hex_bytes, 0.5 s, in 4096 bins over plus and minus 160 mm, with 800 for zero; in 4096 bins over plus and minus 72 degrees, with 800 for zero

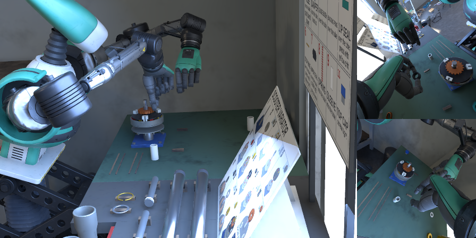R -98 454 1493, 0 100 0, 16 0 99, 8, tips 15 30 124, 15 63 126, 7 44 74, -10 40 66, -22 39 60. L -24 465 1626, -12 99 2, 12 -1 99, 10, tips 18 -29 107, 18 -63 108, 6 -45 63, -10 -43 56, -22 -42 51. Base. Camera 626, -2 32 95, 100 7 0

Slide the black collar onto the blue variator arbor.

800800800800800800EB3800800800800800800800800800800800800800800800D1980B8DB7A77F7A96FFF800800800800800800800800800800800800800800800800800800
